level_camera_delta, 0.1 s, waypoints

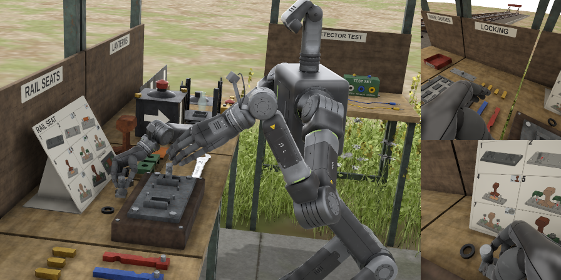R -241 731 1717, -2 77 -64, -100 0 4, 7, tips 15 31 124, 15 61 125, 6 44 68, -9 40 60, -21 40 54. L -20 475 1366, -39 77 51, 79 0 61, 96, tips 15 12 123, 21 -106 124, 4 -106 125, -13 -107 122, -28 -104 102. Base. Camera 794, 2 31 95, 100 -6 0

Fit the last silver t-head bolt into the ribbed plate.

R501478499500500501493t503528489i506470486m500500499r500500499l500500499 L500500500500500500500 B500500500
